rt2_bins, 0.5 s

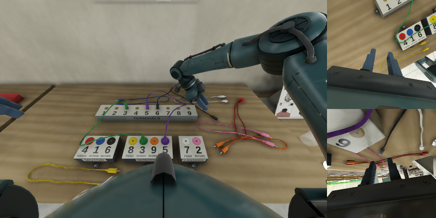R 485 -200 73, -27 -65 -71, 92 -39 1, 30. L 322 419 211, 25 -22 -94, -66 -75 0, 30. Base. Head 0 46. Camera 110 0 433, 70 0 -72, 0 -100 0

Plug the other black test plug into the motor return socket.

0 124 115 118 129 128 101 187 128 128 128 128 128 128 187 128 128 128 128 128
